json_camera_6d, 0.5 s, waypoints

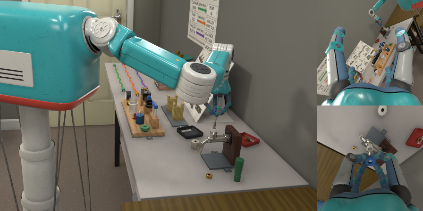R 207 23 1279, -4 93 36, 100 2 6, 18, tips 0 -14 123, 16 0 123, 0 17 123, -16 0 123. L -484 -360 1604, 89 26 -37, -44 34 -83, 126, tips 0 73 123, 73 0 123, 0 -73 123, -73 0 123. Base. Camera 1561, 5 -93 -36
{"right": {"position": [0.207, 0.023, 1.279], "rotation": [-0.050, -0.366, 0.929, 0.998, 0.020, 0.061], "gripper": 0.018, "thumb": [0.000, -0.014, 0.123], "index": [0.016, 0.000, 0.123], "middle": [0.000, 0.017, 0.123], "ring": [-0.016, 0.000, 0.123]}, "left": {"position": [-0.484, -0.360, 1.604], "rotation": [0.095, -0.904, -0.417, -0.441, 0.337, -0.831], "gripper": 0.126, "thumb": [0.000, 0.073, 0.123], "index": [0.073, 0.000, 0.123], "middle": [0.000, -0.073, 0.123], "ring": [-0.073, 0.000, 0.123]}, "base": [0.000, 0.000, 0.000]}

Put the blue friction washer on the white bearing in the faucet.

{"right": {"position": [0.205, 0.032, 1.282], "rotation": [-0.050, -0.369, 0.928, 0.998, 0.018, 0.061], "gripper": 0.004, "thumb": [0.000, -0.002, 0.117], "index": [0.000, 0.000, 0.114], "middle": [0.000, 0.000, 0.115], "ring": [-0.001, 0.000, 0.115]}, "left": {"position": [-0.484, -0.360, 1.604], "rotation": [0.095, -0.904, -0.418, -0.442, 0.338, -0.831], "gripper": 0.126, "thumb": [0.000, 0.073, 0.123], "index": [0.073, 0.000, 0.123], "middle": [0.000, -0.073, 0.123], "ring": [-0.073, 0.000, 0.123]}, "base": [0.000, 0.000, 0.000]}
